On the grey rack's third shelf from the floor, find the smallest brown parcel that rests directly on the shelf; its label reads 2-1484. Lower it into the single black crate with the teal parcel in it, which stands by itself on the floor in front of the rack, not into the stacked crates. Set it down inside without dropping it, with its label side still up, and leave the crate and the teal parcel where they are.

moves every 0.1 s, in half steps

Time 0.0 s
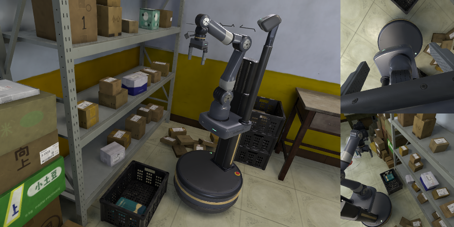C527 R551576581499600500442500581110e624544613

hold
R500496500
R500488500e500488500
R498476501e500472500
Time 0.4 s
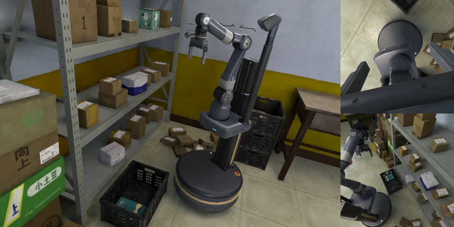C527 R551573581499600500442500581110e624544613

R498464501e500462500
R501454502e498460501
R501448502e498460499
R500454500e498460499
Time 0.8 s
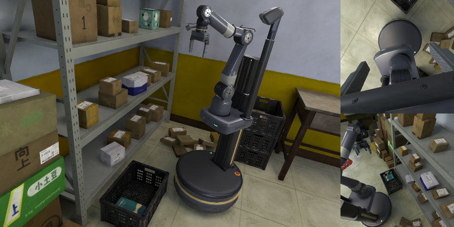C527 R551563581499600500442500581110e624535613

R500460500e500460500
R500460500e500460500
R498460501e500460500
R498462501e500460500
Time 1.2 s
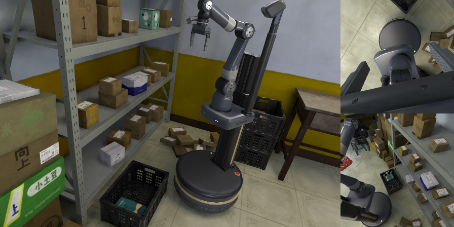C527 R551554581499600500442500581110e624526613

R501462502e500460500
R501460502e500460500
R500460500e500460500
R498458501e500460500
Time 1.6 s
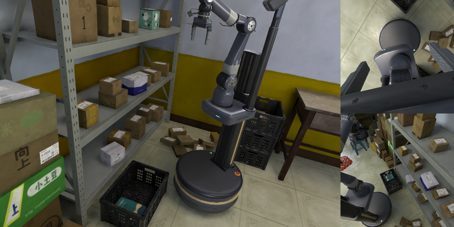C527 R551545581499600500442500581110e624517613

R498462501e500460500
R501460502e500460500
R501460502e500460500
R500464500e502460501
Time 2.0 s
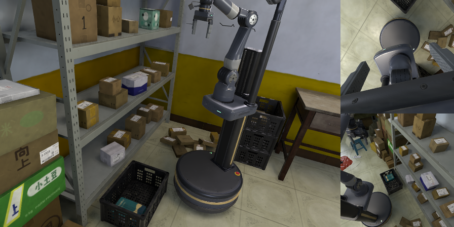C527 R551537581499600500442500581110e624508613

R500474500e505460503
R500486500e502474501
hold
R498498501
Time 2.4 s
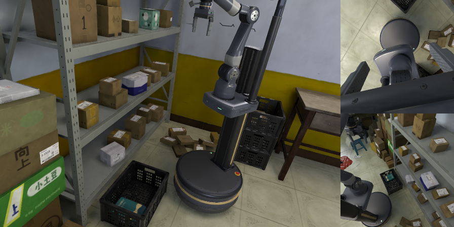C527 R551534581500600500442500581110e624503613

hold
hold
hold
R489498512499504502500
R475498526495510506500
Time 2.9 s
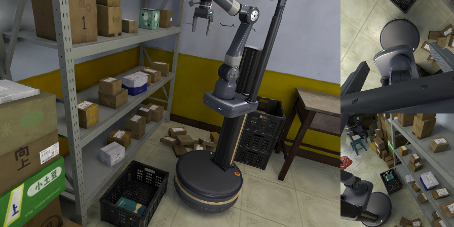C527 R550534582499600499443500582110e624503613

R457498544492516509500
R443496559491520513500
R432494571493526517500
R428494574493528519500
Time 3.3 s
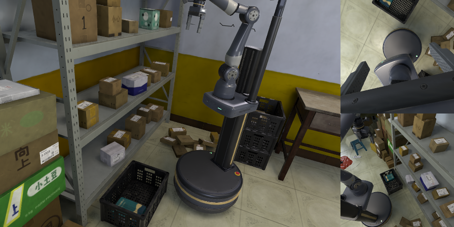C527 R539533594489599494456500590110e623503610

R428494578494528521500
R426494579494528521500
R425494577494528521500
R424494579496528520500
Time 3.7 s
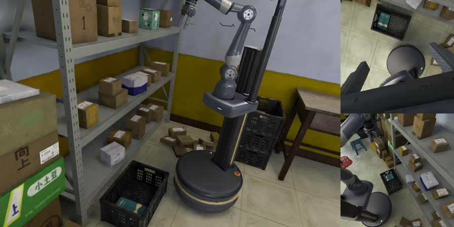C527 R523532611473596493475501597110e617502608

R426494579498528521500
R426494579498528521500
R428494578498528521500
R426492581501528523500
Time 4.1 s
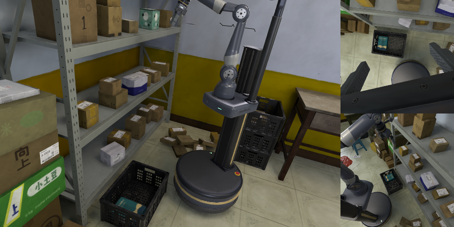C527 R507531629458591498496501600110e609502609

R426492581503528522500
R426492581503528522500
R426492581504528522500
R428492580504528522500
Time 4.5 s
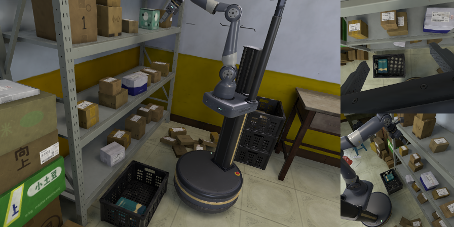C527 R490529647445583510517500598110e599503613

R428492580506528521500
R427492583506528521500
R428492580508528520500
R430492580508528520500
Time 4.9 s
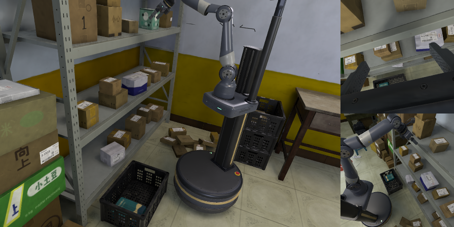C527 R475528665437573526538500593110e587507619

R435490576510526518500
R440492570510524518500
R454494554508518514500
R472494533505512509500
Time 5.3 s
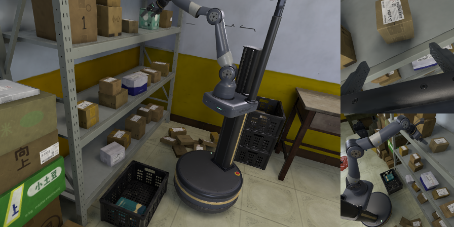C527 R462526680434563541553500585110e575512624

R488494514504506505500
hold
hold
hold
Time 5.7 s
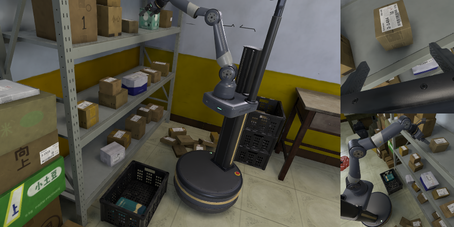C527 R460526682434561544555500583110e573513625

hold
hold
hold
R504498499
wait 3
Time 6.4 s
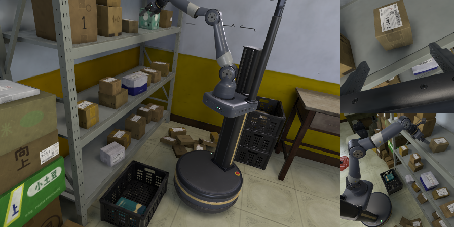C527 R461526682434561544555500583110e574513625

R493506504501500504500
R482514510504500507500
R468526518508502512500
R455536524512502517500
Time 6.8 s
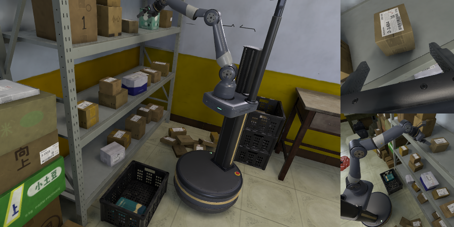C527 R455530685431555547556500583110e572513625

R449542526514502519500
R453538525512502517500
R464528519508500514500
R479518513507500510500
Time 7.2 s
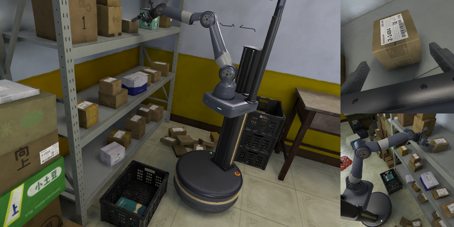C527 R445538690425543551557500582110e567517627

R491508505
hold
hold
R497504503
R490510507
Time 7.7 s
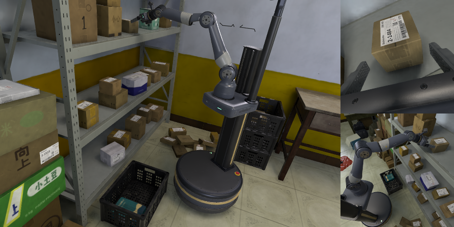C527 R444539691425541552557500582110e566518628

R484514509500502500500
R484514509
R483512512
R481508514
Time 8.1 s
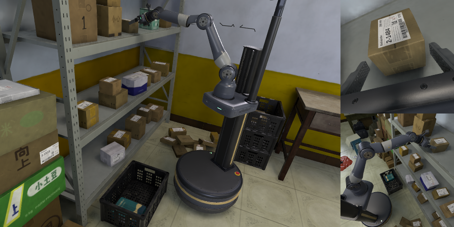C527 R440542694425541552557500582110e562521630

R481506514
R479502515
R476502518
R471502521
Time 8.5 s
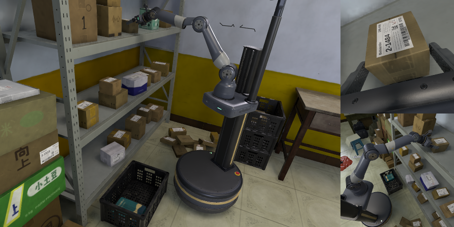C527 R435543697425541552557500582110e556527633

R467504522
R465504523
R472502519
R481500514
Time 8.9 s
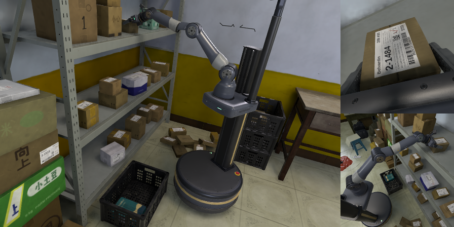C527 R427545702425541552557500582110e547538638

R492498507
hold
hold
R503498497501500502497
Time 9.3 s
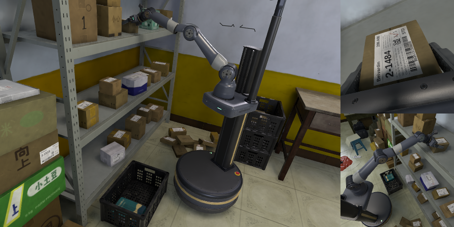C527 R426545703425541552557500582110e545541639

hold
hold
hold
hold
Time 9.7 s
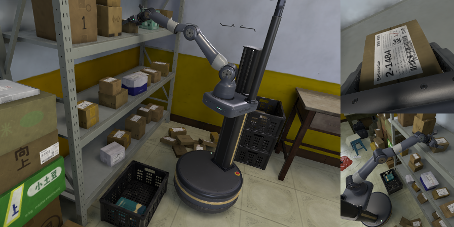C527 R426545703425540552557500582110e545541639

hold
R504498499500500500497
hold
R502498499500500500497
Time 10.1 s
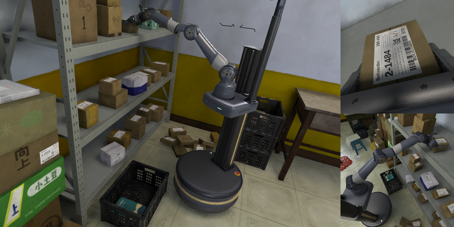C527 R426545703425541552557500582104e545540639

hold
R504496499500500500497
R507492496500500500497
R514488492
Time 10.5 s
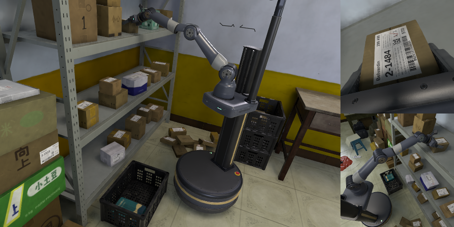C527 R426544703425541552557500582102e545540639

R526486482500500500497
R534488475500500500497
R543490470
R547496469
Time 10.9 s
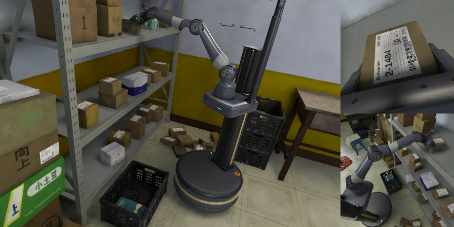C527 R433543698425541552557500582101e554529634

R543502470
R538506474
R528506481
R519506488
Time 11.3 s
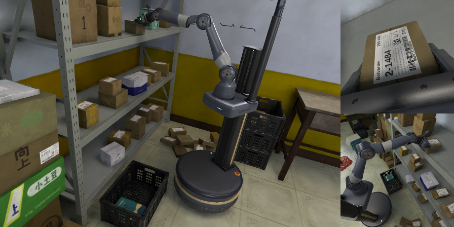C527 R441544693425541552557500582101e562520629

hold
hold
hold
R502498499500500500509
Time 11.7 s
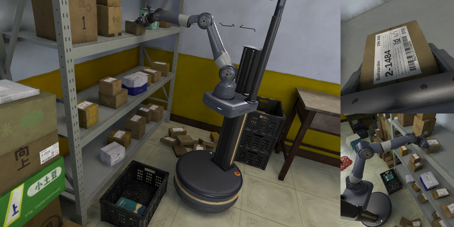C527 R442544692425541552557500582101e563520629

hold
R504500499
hold
R502500499499500496500
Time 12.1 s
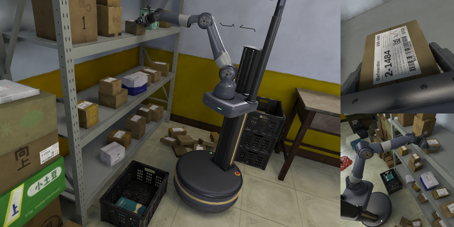C527 R442545692425541552557500582110e564519629

R502502499493502490500
R502504499487502483500
R502504499482500476500
R502506499481498472500
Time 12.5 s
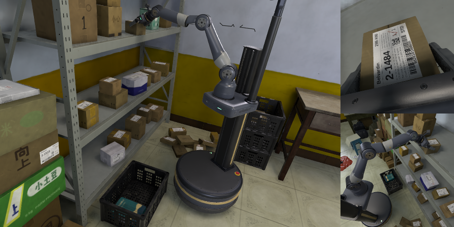C527 R442545692431554549558500581110e559523631

R503506497482500474500
R503504497485500479500
R503502497492500488500
R504500499496500495500
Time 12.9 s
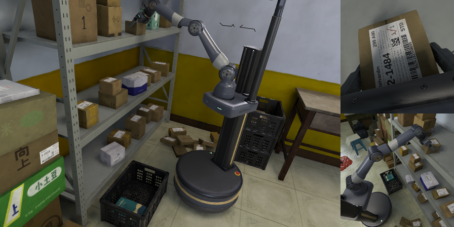C527 R442547692441569542558500582110e551533635

hold
hold
hold
R503498497500500500497
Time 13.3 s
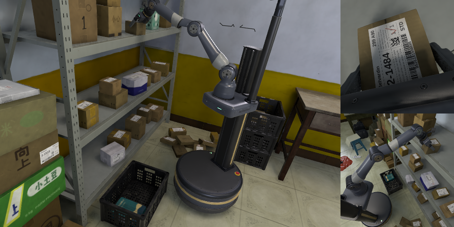C527 R442547692441570541558500582110e550534636

hold
R502498499500500500497
hold
R502498499500500500497
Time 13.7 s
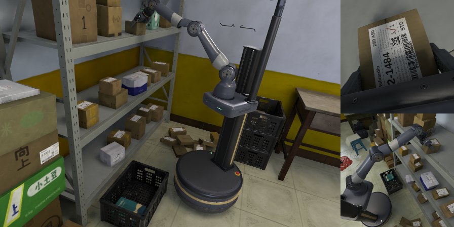C527 R442547692441570541558500582104e550534636

hold
R504498499500500500497
hold
R505494496500500500497
R511488495
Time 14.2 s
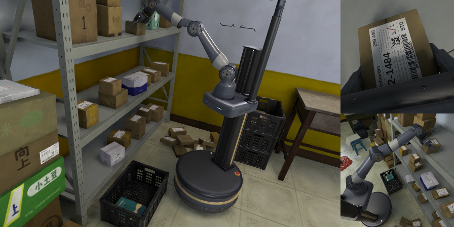C527 R443547692442570541558500582102e550534636

R517478488
R524470484501500502497
R526468482
R521474485
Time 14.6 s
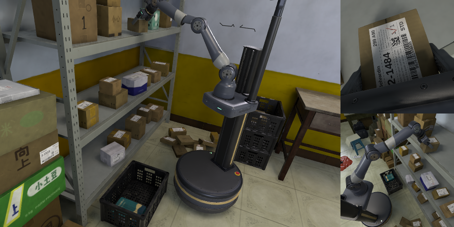C527 R447541689441569541557500582101e555528633

R514484492
R507492496
hold
hold
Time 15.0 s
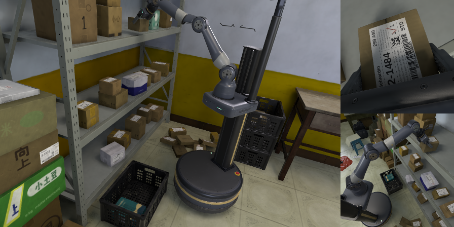C527 R448540688441570541557500582101e556526632

R517496495
R538496487
R564494476
R579494470
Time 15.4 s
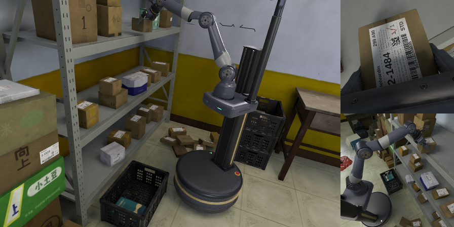C527 R457540684441569541558501582101e565518629

R588492467502498499500
R592496466501496498500
R590500465499494498500
R580510461498492501500
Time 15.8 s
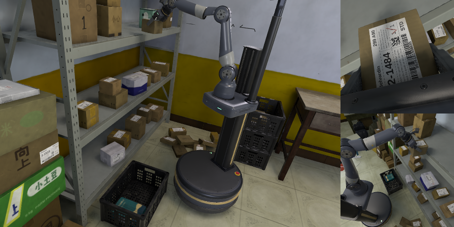C527 R476539677440569539554500584101e586507620

R559534453500490500500
R538558447499486498500
R519574444499484498500
R507578448500484500500
